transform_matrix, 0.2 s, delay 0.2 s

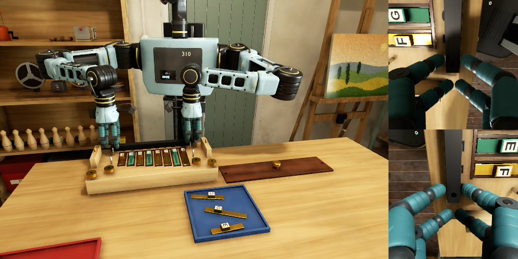R 407 -186 80, 0 0 -100, 96 28 0, 19, tips 19 -17 130, 19 18 131, -19 9 128, -19 -8 128. L 331 77 79, 0 0 -100, -96 -27 0, 19, tips 19 17 131, 19 -18 131, -19 -7 128, -19 10 128. Base. Camera 1091 152 442, -91 -8 -40, -9 100 1
right matrix: -0.277 0.961 0.001 0.407 0.961 0.277 0.000 -0.186 0.000 0.001 -1.000 0.080; gripper: 0.019; thumb: 0.019 -0.017 0.130; index: 0.019 0.018 0.131; middle: -0.019 0.009 0.128; ring: -0.019 -0.008 0.128
left matrix: 0.273 -0.962 0.002 0.331 -0.962 -0.273 0.000 0.077 0.001 -0.002 -1.000 0.079; gripper: 0.019; thumb: 0.019 0.017 0.131; index: 0.019 -0.018 0.131; middle: -0.019 -0.007 0.128; ring: -0.019 0.010 0.128
base: 0.000 0.000 0.000

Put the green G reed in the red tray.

right matrix: -0.443 0.896 0.001 0.412 0.896 0.443 0.002 -0.185 0.001 0.001 -1.000 0.118; gripper: 0.026; thumb: 0.019 -0.021 0.131; index: 0.019 0.021 0.131; middle: -0.019 0.020 0.130; ring: -0.019 -0.020 0.131
left matrix: 0.273 -0.962 0.002 0.331 -0.962 -0.273 0.000 0.084 0.000 -0.002 -1.000 0.123; gripper: 0.026; thumb: 0.019 0.022 0.131; index: 0.019 -0.021 0.131; middle: -0.019 -0.020 0.130; ring: -0.019 0.020 0.131
